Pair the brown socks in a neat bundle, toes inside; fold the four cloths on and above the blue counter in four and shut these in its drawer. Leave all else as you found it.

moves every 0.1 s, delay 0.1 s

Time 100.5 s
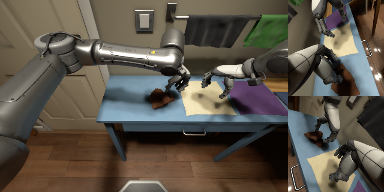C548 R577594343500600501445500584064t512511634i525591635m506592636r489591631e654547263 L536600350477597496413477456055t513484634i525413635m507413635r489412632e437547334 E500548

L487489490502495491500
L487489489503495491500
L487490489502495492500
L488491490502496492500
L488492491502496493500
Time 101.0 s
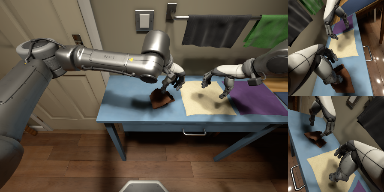C548 R577594343500600501445500584064t512511634i525591635m506592636r489591631e654547263 L531595345493600500415494448055t513485634i525413635m507413635r489412632e424550332 E500548

L489492491502496494500
L491494492501497495500
L493495494501498496500
L495497496
hold
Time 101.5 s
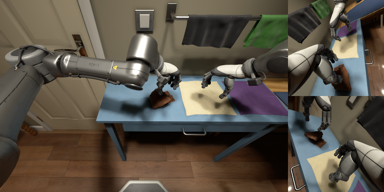C548 R577594343500600501445500584064t512511634i525591635m506592636r489591631e654547263 L527591342504600503418505443055t513485634i525413635m507413635r489412632e415555330 E500548

hold
L500499500i500501500m500501500r500501500
L501500502500500501500
L502502505499501502500
L503503508498501504500t500499500
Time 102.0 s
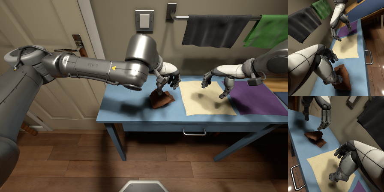C548 R577594343500600501445500584064t512511634i525591635m506592636r489591631e654547263 L527591342504600503418505443055t513485634i525414635m507413635r489413632e415554330 E500548

L503504510498502504500r500501500
L504505511498502505500m500501500
L504506512498502505500e514490504
L505506513498502506500i500501500
L505507513498502506500t500499500m500501500r500501500
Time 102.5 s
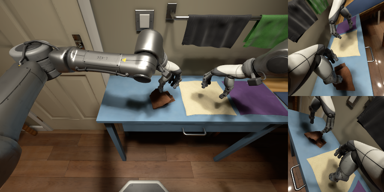C548 R577594343500600501445500584064t512511634i525591635m506592636r489591631e654547263 L529594347495600499416495446054t513484634i525414635m507414635r489414632e421551332 E500548

L505508513497502506500t500495499i500502500m500501500
L505508512497502506500t500499500
L505508512497501506500m500501500
L505508511497501507500t500501500r500501499
L504508510497501507500
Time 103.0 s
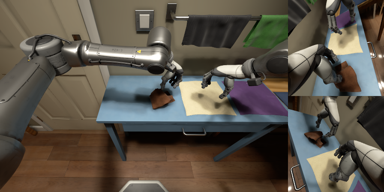C548 R577594343500600501445500584064t512511634i525591635m506592636r489591631e654547263 L531599354484598493416483449050t513482634i525416635m507416635r489415632e430548334 E500548

L503508507497502506500r500501500
L502509505498501505500t500499500i500501500m500501500
L500508503498500505500
L500508501497500505500
L500509500497500505500
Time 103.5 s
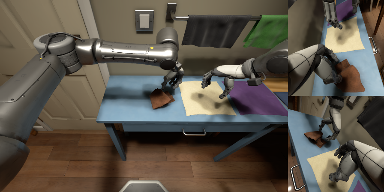C548 R577594343500600501445500584064t512511634i525591635m506592636r489591631e654547263 L533604358472595488418470452049t513482634i525417635m507417635r489416631e438547334 E500548

L500510500498500505500
L500511500498500505500
L500511499497500504500
L500511499497500504500
L500510500497500504500
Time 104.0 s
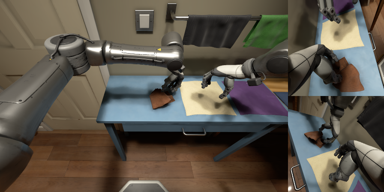C548 R577594343500600501445500584064t512511634i525591635m506592636r489591631e654547263 L533610358464592483421460454048t513481634i525417635m507417635r489416631e444548335 E500548

L500509499497500504500
L500506499498500504500
L499504499498500503500
L498502498498499502500
L496501498498499502500
